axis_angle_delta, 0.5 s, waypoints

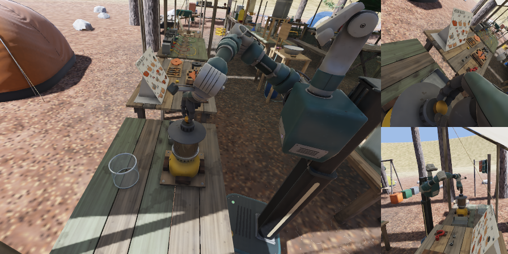R 471 101 1058, -1 0 -100, 59 -81 0, 19, tips 14 28 124, 25 61 125, 5 62 125, -10 43 55, -22 42 51. Camera 329 628 1441, 19 -76 -62, -95 -30 8

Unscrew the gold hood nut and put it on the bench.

position: 0.1 0.1 0.1; rotation: 0.00 0.00 1.00 63.6; gripper: 0.4; thumb: 0.3 3.2 -1.3; index: -0.5 -1.7 -0.7; middle: 0.0 -1.4 -0.7; ring: 0.0 -0.1 0.0; little: 0.0 0.0 0.0
